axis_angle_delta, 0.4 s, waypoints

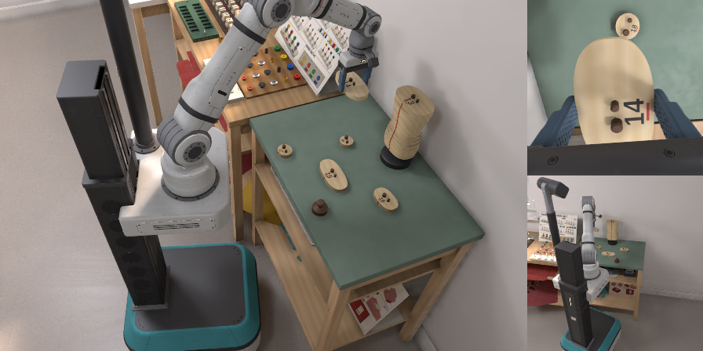R 579 291 198, 0 0 -100, -95 -30 0, 75. Base. Camera 183 -897 1156, 6 65 -76, 100 -8 1

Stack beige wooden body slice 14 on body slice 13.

position: 6.0 -6.4 8.9; rotation: -0.97 -0.04 -0.24 0.2; gripper: 6.4
base: 0.0 0.0 0.0
